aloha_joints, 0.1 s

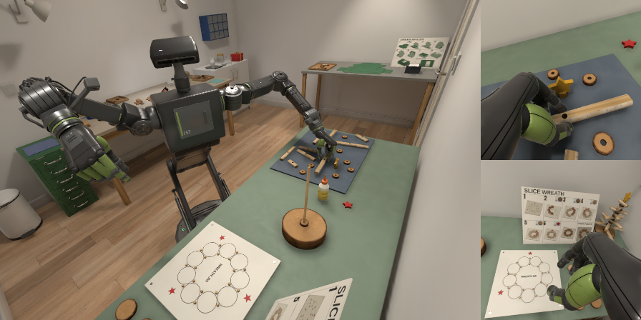R joints -20 130 29 87 139 -52 21, 520 -297 379, 1 43 -90, 100 0 1, 18, tips 15 23 124, 15 70 125, 6 43 75, -10 40 66, -21 39 60. L joints 75 102 -99 106 72 -22 55, 403 508 38, 24 -35 -90, -85 -53 -2, 7, tips 14 -29 125, 16 -59 126, 7 -44 66, -10 -41 58, -21 -41 53. Torso joints 319. Base. Camera 1044 -236 671, -76 35 -55, 47 88 -9
[1.308, 1.788, -1.732, 1.857, 1.257, -0.383, 0.968, 0.08, 0.014, -0.029, 0.125, 0.016, -0.059, 0.126, 0.007, -0.044, 0.066, -0.010, -0.041, 0.058, -0.021, -0.041, 0.053, -0.348, 2.264, 0.511, 1.512, 2.420, -0.910, 0.361, 0.19, 0.015, 0.023, 0.124, 0.015, 0.070, 0.125, 0.006, 0.043, 0.075, -0.010, 0.040, 0.066, -0.021, 0.039, 0.060, 0.319, 0.000, 0.000, 0.000]

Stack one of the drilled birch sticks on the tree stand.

[1.341, 1.792, -1.625, 1.934, 1.266, -0.528, 0.989, 0.00, 0.016, -0.037, 0.123, 0.017, -0.053, 0.124, 0.007, -0.044, 0.066, -0.010, -0.042, 0.059, -0.021, -0.040, 0.053, -0.348, 2.264, 0.511, 1.512, 2.420, -0.910, 0.361, 0.19, 0.015, 0.024, 0.124, 0.015, 0.070, 0.125, 0.006, 0.043, 0.075, -0.010, 0.040, 0.066, -0.021, 0.039, 0.060, 0.319, 0.000, 0.000, 0.000]
